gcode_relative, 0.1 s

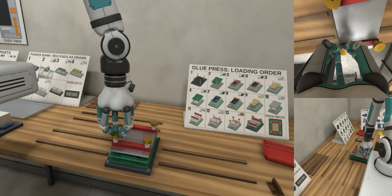R 223 -299 95, 0 0 -100, -90 -44 0, 17, tips 0 -14 144, 14 -5 144, 15 9 145, -17 -3 137, -9 -13 142. Base. Camera -199 -474 361, 93 19 -32, 21 -98 4

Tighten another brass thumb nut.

G91 G1 X-0.1 Y-0.3 Z0.1 A0.1 B0.0 C-4.2 S3.3
M100 (thumb) 0.0 -6.6 4.6
M100 (index) 10.7 -4.1 8.1
M100 (middle) 10.0 8.4 9.0
M100 (ring) -10.4 0.5 3.7
M100 (little) -7.0 -8.4 6.6
